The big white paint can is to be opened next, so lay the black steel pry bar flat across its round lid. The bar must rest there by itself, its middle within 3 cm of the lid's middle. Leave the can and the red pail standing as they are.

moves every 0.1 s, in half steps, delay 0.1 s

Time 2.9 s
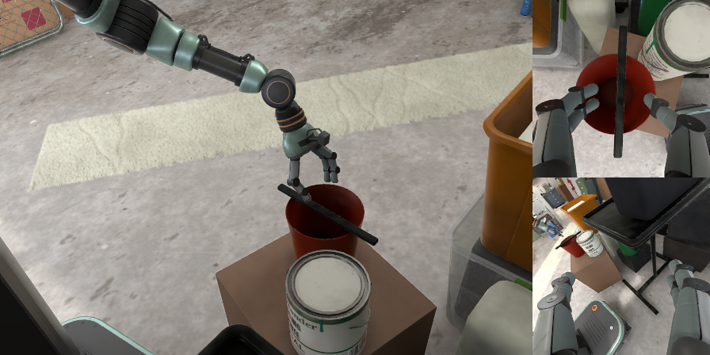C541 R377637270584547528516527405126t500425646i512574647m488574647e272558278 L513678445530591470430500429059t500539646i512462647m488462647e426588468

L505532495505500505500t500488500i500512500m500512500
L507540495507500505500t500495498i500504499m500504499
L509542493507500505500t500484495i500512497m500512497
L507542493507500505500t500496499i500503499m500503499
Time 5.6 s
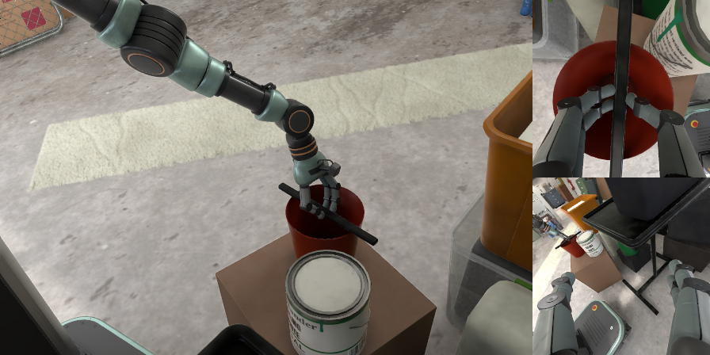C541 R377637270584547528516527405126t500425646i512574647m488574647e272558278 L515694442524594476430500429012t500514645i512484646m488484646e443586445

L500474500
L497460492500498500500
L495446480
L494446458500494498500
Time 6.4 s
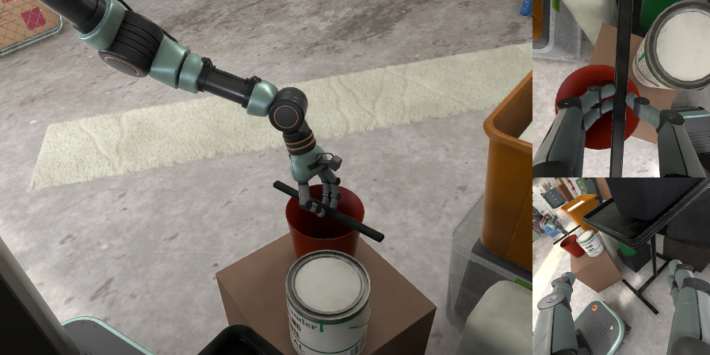C541 R377637270584547528516527405126t500425646i512574647m488574647e272558278 L514680427526594479437500422012t500514645i512484646m488484646e427594454

L493494408500478500500
L493498408498478498500
L491502408498480498500
L492506416500484500500
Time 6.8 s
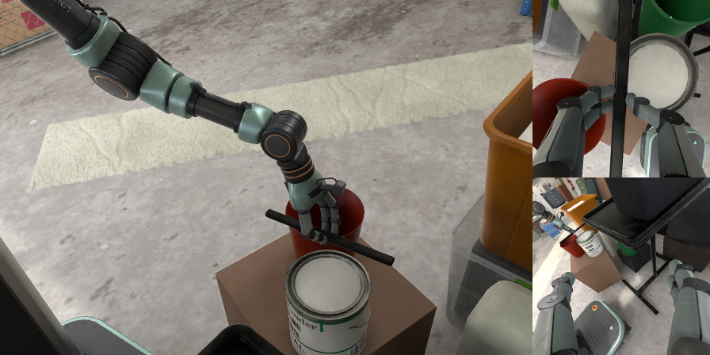C541 R377637270584547528516527405126t500425646i512574647m488574647e272558278 L513680406530594483450500413012t500514645i512484646m488484646e425599441

L493510426500488500500
L495510450
L496508472500496500500
L499504490
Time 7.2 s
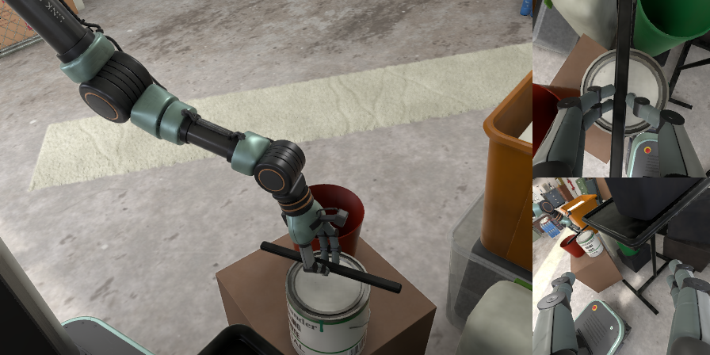C541 R377637270584547528516528405126t500425646i512574647m488574647e272558278 L512683393531594485457500410012t500514645i512484646m488484646e426600430

hold
hold
L498496500
hold
L498504500
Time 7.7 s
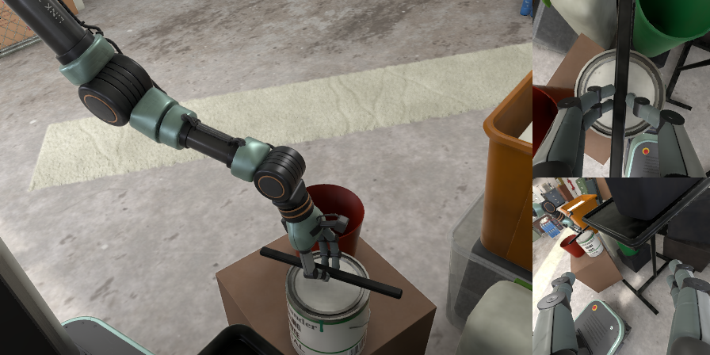C541 R377637270584547528516527405126t500425646i512574647m488574647e272558278 L512683392531594486458500409012t500514645i512484646m488484646e426600430

L498512500
L500518500
L500518500
L500514502
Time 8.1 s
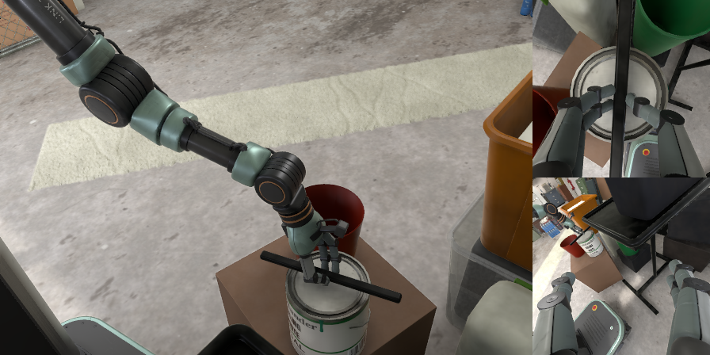C541 R377637270584547528516527405126t500425646i512574647m488574647e272558278 L512687391531594486458500409012t500514645i512484646m488484646e427599428

L498508502
L498502502
hold
hold
hold
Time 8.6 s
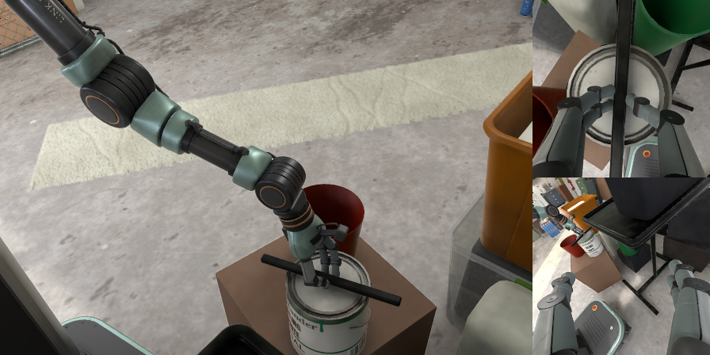C541 R377637270584547528516527405126t500425646i512574647m488574647e272558278 L512689391531594486458500409012t500514645i512484646m488484646e428599427

L500500502t500475487i500523490m500523490
Lt500489496i500510497m500510497
Lt500501500i500499500m500499500
Lt500502500i500498500m500498500
Lt500502499i500497500m500496500
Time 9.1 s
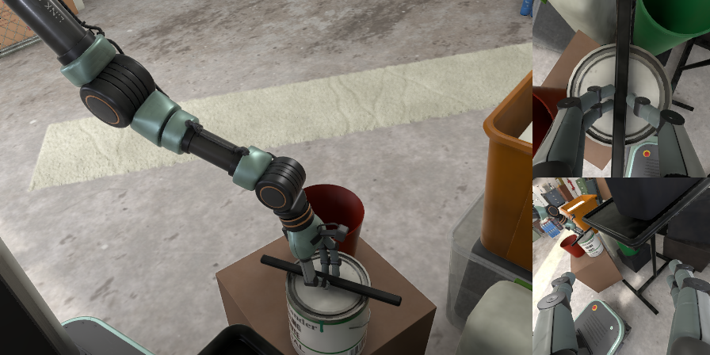C541 R377637270584547528516527405126t500425646i512574647m488574647e272558278 L512689391531594486458500409015t500516646i512483647m488484646e428599427

Lt500502499i500496500m500495500
R498498502 Li500497500m500495501
Lm500495501
L498498502t500503500i500498500m500495501
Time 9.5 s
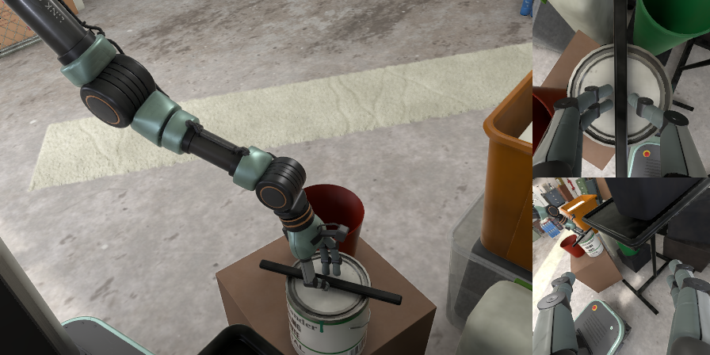C541 R377637270584547528516527405126t500425646i512574647m488574647e272558278 L512689391531594486458500409021t500519645i512479647m488480646e428599427

L498490502t500512501i500490500m500485501
L498478502498500498500t500520501i500482500m500475500
L494458503497500494500t500523501i500479500
L487440508497500492500t500516500m500487500
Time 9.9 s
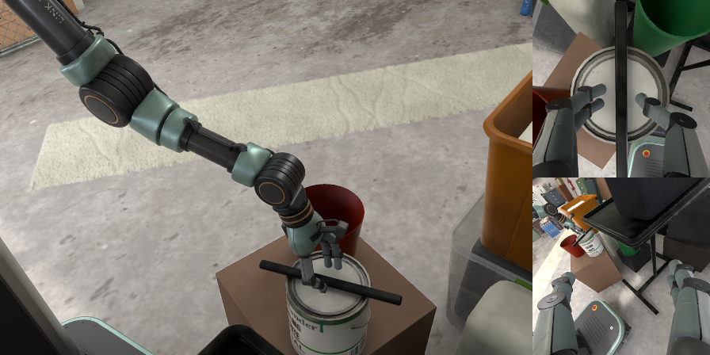C541 R377637270584547528516527405126t500425646i512574647m488574647e272558278 L512684392532593485458500409057t500536646i512465647m488460647e425600430

L483426509497500492500m500496500
L479424511495500493500
L483438509495500495500
L489460506497500496500
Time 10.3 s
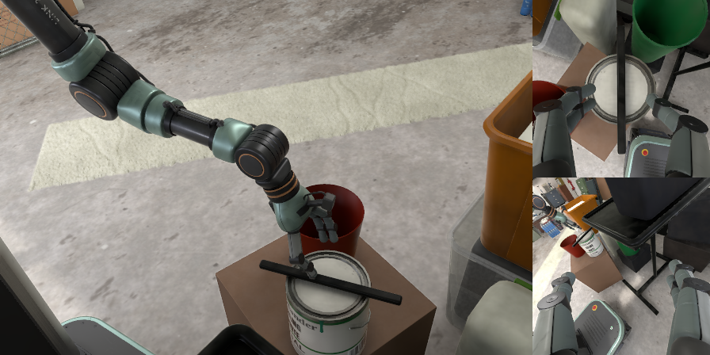C541 R377637270584547528516527405126t500425646i512574647m488574647e272558278 L508669393537591482458500409071t500545646i512457647m488456647e417602440

L496480503
hold
hold
hold
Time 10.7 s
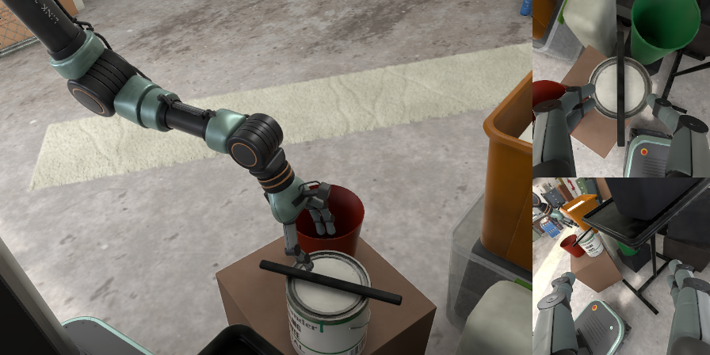C541 R377637270584547528516527405126t500425646i512574647m488574647e272558278 L508667393538591482458500409071t500545646i512457647m488456647e416602442

hold
hold
L498498502
L499498504
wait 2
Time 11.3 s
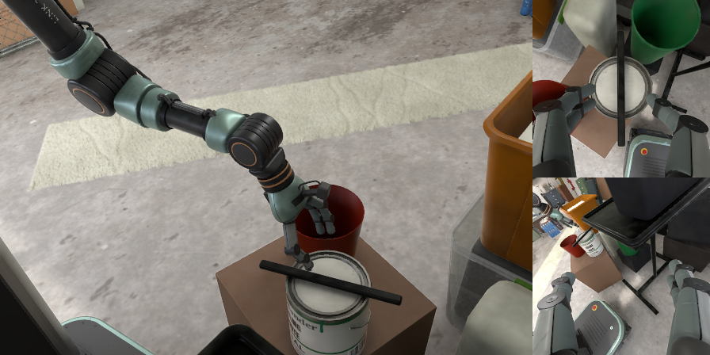C541 R377637270584547528516527405126t500425646i512574647m488574647e272558278 L508667394538591482458500409071t500545646i512457647m488456647e416602442

hold
hold
hold
hold
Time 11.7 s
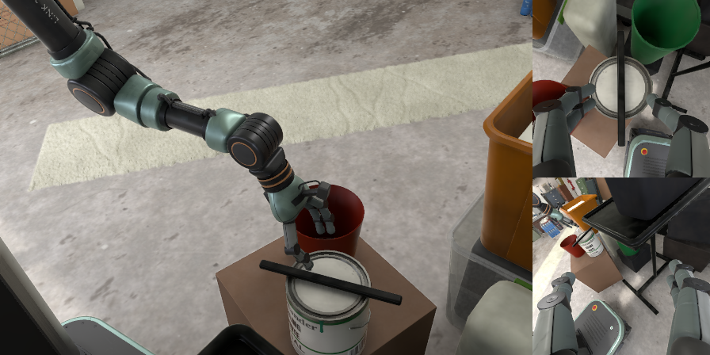C541 R377637270584547528516527405126t500425646i512574647m488574647e272558278 L508667394538591482458500409071t500545646i512457647m488456647e416602442

hold
hold
hold
hold
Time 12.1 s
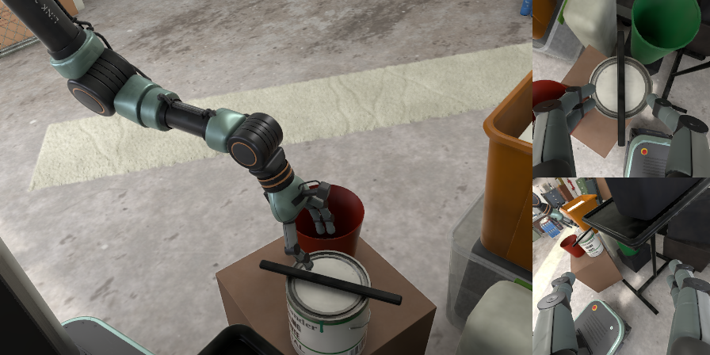C541 R377637270584547528516527405126t500425646i512574647m488574647e272558278 L508667394538591482458500409071t500545646i512457647m488456647e416602442

done
